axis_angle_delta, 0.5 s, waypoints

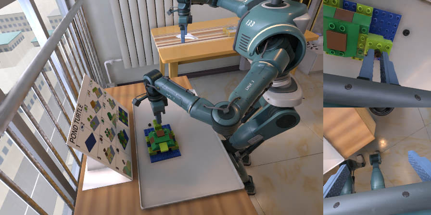R 420 -220 255, 0 0 -100, 0 -100 0, 110. L 475 322 93, 0 0 -100, 42 -91 0, 13. Base. Camera 286 943 700, 20 -74 -64, -98 -19 -8

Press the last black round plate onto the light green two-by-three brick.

right position: 0.1 0.0 0.0
left position: 0.0 0.0 0.4; rotation: 0.38 0.14 -0.92 0.8; gripper: 2.3
base: 0.0 0.0 0.0
